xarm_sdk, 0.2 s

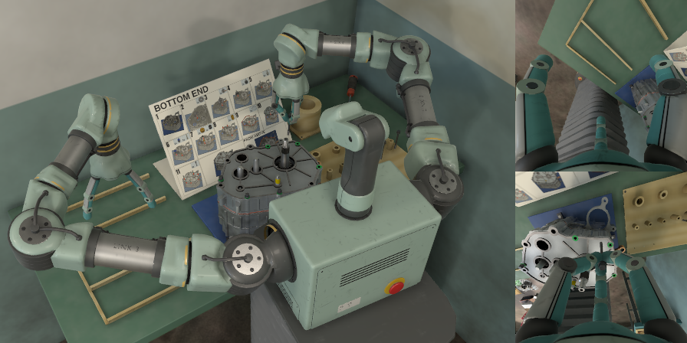R 537 -139 272, 0 0 -100, -58 -82 0, 1, tips 0 -6 146, 7 5 146, -8 5 146. L 409 369 312, 0 0 -100, 98 -19 0, 142, tips 0 82 146, 71 -41 147, -71 -41 147. Base. Camera -555 472 1295, 64 -30 -70, -42 -91 0
right.set_servo_cartesian([537.3, -139.5, 271.8, 179.9, -0.3, -35.2])
right.set_gripper_position(3)
right.move_thumb(0.0, -6.3, 146.1)
right.move_index(7.4, 4.8, 146.2)
right.move_middle(-8.5, 4.7, 146.2)
left.set_servo_cartesian([408.8, 369.2, 312.0, 179.8, 0.2, 78.9])
left.set_gripper_position(850)
left.move_thumb(0.0, 81.7, 146.4)
left.move_index(70.6, -40.9, 146.8)
left.move_middle(-71.4, -41.3, 146.8)
base.move(0.0, 0.0, 0.0)

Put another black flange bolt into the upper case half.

right.set_servo_cartesian([543.1, -83.8, 264.2, 180.1, -0.2, -35.2])
right.set_gripper_position(0)
right.move_thumb(0.0, -0.3, 143.1)
right.move_index(-2.8, -0.1, 140.2)
right.move_middle(1.9, -0.7, 140.6)
left.set_servo_cartesian([408.8, 369.6, 311.8, 179.8, 0.2, 78.9])
left.move_thumb(0.0, 81.7, 146.8)
left.move_index(70.5, -40.8, 146.8)
left.move_middle(-71.1, -40.8, 146.7)
base.move(0.1, -0.1, 0.0)
